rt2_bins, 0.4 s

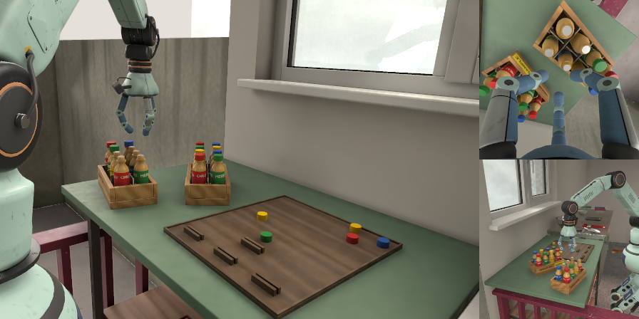R 422 374 198, 2 2 -100, 13 99 3, 39, tips 0 -27 147, 24 14 147, -24 13 147. Base. Camera -105 -475 382, 71 65 -26, 68 -73 6

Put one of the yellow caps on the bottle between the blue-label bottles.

0 157 58 110 128 130 80 186 128 128 128 128 128 128 128 128 128 128 128 128
